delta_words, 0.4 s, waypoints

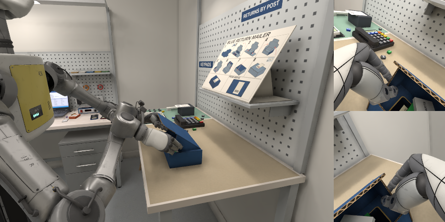R 35 331 631, 58 62 54, 68 0 -73, 1, tips 17 40 134, 17 65 135, 7 49 68, -11 46 61. L -7 330 825, 75 61 -26, -33 0 -95, 2, tips 16 -38 134, 17 -63 135, 7 -49 68, -11 -46 60. Base. Camera 425, -1 28 96, 100 2 0

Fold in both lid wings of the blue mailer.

R left 5 up 9 near 6 open 14t498489500i499508500m500498509r500498509 L left 7 up 9 away 3 tipaway 0 open 15t499509500i499489499m500501509r500502510 B500500500
